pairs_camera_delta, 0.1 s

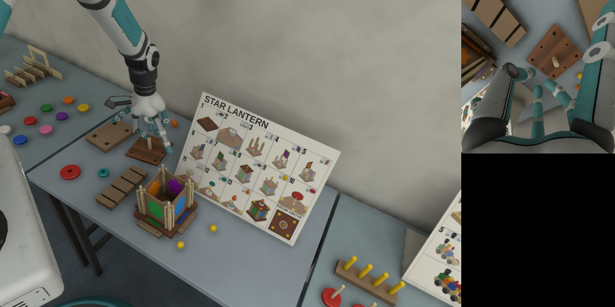R -253 -68 921, -11 71 69, 54 -54 65, 23, tips 0 -20 146, 111 -36 131, 12 16 146, -12 16 147, -112 -37 129. Base. Camera 755, 13 -70 -70

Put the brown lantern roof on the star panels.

position x=-12 y=-11 z=+35 rotation rx=+0.9 ry=-0.4 rz=+1.1 grip=-1 thumb thumb_x=+0 thumb_y=+0 thumb_z=+0 index index_x=+3 index_y=-1 index_z=-3 middle middle_x=+0 middle_y=+0 middle_z=+0 ring ring_x=+1 ring_y=-1 ring_z=+0 little little_x=+1 little_y=+0 little_z=+1
